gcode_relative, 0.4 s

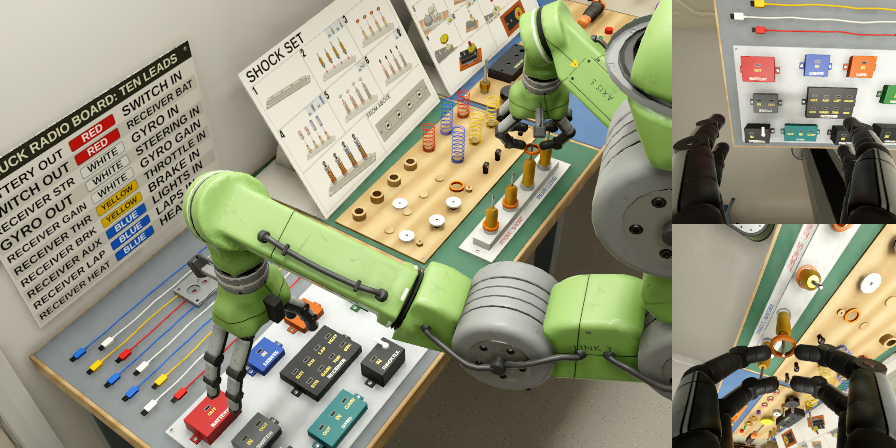R 415 -315 106, 13 -23 -96, 87 49 0, 22, tips 18 -19 131, 18 18 131, -18 14 130, -18 -13 130. L 472 311 152, 0 0 -100, 0 -100 0, 126, tips 18 74 147, 18 -74 147, -18 -74 147, -18 74 147. Base. Camera 3 664 910, 49 -54 -69, -79 -61 -8

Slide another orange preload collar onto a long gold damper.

T1 G91 G1 X0.7 Y0.4 Z-31.4 A-0.2 B-0.4 C-0.1 S6.7
T1 M100 (index) 0.0 1.0 0.6
